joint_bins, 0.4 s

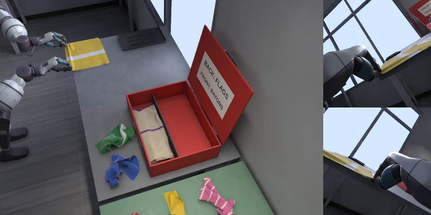R joints 23 30 -30 127 -48 -44 67, 638 -132 22, 77 1 -64, 64 0 77, 0, tips 19 55 150, 28 67 154, 6 65 153. L joints 53 48 -69 127 -48 -71 90, 638 121 21, 76 1 -65, -65 0 -76, 0, tips 16 -53 151, 30 -60 154, 5 -64 155. Torso joints 407. Base. Camera 775 -1554 1254, 20 59 -78, 95 -32 0

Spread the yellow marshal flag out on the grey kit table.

127 129 128 128 125 129 131 0 128 128 128 128 128 128 128 128 128 127 128 128 128 126 128 129 0 128 128 128 128 128 128 128 128 128 128 128 128 128
